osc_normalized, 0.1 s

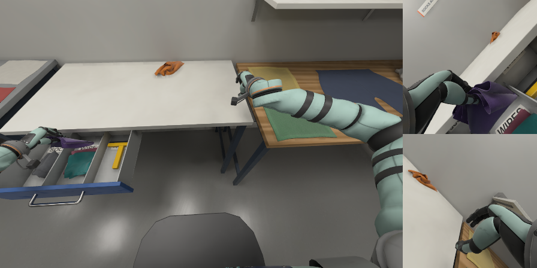R 624 -185 968, 50 0 -87, 87 1 50, 44, tips 12 11 104, 18 67 106, 3 67 105. L 496 560 838, 45 -4 -89, -89 6 -45, 0, tips 14 -32 106, 20 -44 106, 5 -44 106. Base. Head -3 45. Camera 164 -2 1310, 57 -4 -82, -5 -100 1

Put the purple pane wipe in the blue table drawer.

[0.000, 0.000, 0.000, 0.000, 0.000, 0.000, -0.09, 0.000, 0.000, 0.000, 0.000, 0.000, 0.000, 0.000, 0.000, 0.000, -0.003, -0.001, -0.042, 0.000, -0.002, -0.017, 1.00, 0.000, 0.000, 0.000, 0.000, 0.000, 0.000, 0.000, 0.000, 0.000, 0.000, 0.000, 0.000, 0.000, 0.000]
